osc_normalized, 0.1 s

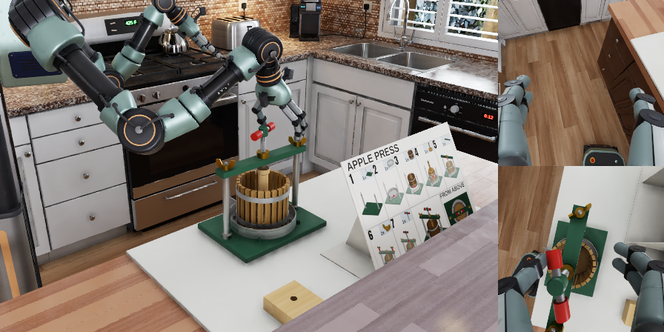R 589 -350 297, 31 22 -92, 56 -83 -1, 85, tips 0 -52 146, 12 51 147, -12 50 147. L 595 263 366, 68 3 -74, 1 -100 -3, 126, tips 0 75 145, 12 -74 147, -12 -74 147. Base. Camera 95 -1455 746, 32 85 -42, 94 -35 0

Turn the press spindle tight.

[-0.014, 0.004, 0.074, -0.012, -0.017, 0.004, -0.04, 0.000, 0.000, 0.000, 0.000, 0.000, 0.000, 0.000, 0.000, 0.000, 0.000, 0.000, 0.000, 0.000, 0.000, 0.000, -1.00, 0.000, 0.000, 0.000, 0.000, 0.000, 0.000, 0.000, 0.000, 0.000, 0.000, 0.000, 0.000]
